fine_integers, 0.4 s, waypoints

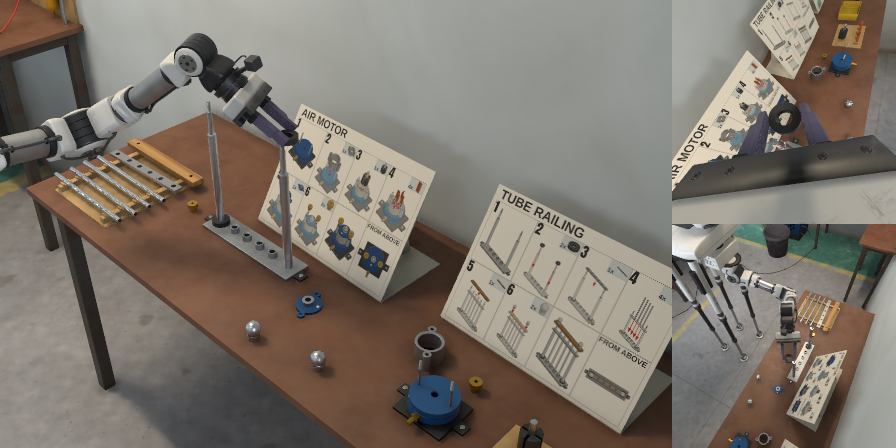R 803 -356 363, 38 -67 -64, -87 -50 1, 43. Base. Camera -95 -1387 1117, 58 57 -58, 70 -71 0
80325,-35577,36291,21707,-12491,10152,4305,0,0,0

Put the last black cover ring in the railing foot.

81530,-32324,36617,21729,-12466,10145,3023,4,9,-3
